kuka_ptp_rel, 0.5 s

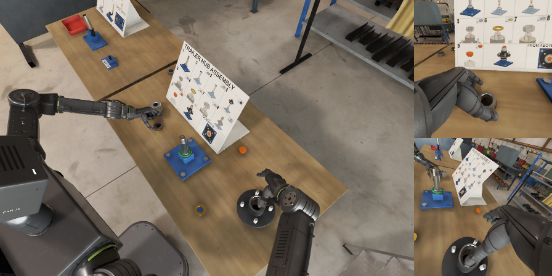R joints 118 68 -121 91 132 -55 -21, 523 -302 181, -20 28 -94, 82 58 0, 81, tips 13 -10 103, 18 89 104, 3 90 105, -11 90 102, -24 88 86. L joints 77 74 -103 110 42 -21 95, 529 258 33, 16 -60 -79, -97 -25 0, 45, tips 12 0 105, 12 -79 106, 5 -37 62, -8 -34 55, -18 -33 50. Torso joints 655. Base. Camera 218 -385 936, 38 38 -84, 67 -74 -3

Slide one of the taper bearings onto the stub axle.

L: PTP_REL {A1 -2.58, A2 -0.86, A3 1.12, A4 -1.27, A5 -2.88, A6 0.88, A7 2.01}
L: GRIP(34.4)
L: SET_thumb({thumb_x 1.5, thumb_y -10.8, thumb_z -0.2})
L: SET_index({index_x 1.2, index_y 10.9, index_z 0.0})
L: SET_middle({middle_x 0.0, middle_y 0.1, middle_z -1.2})
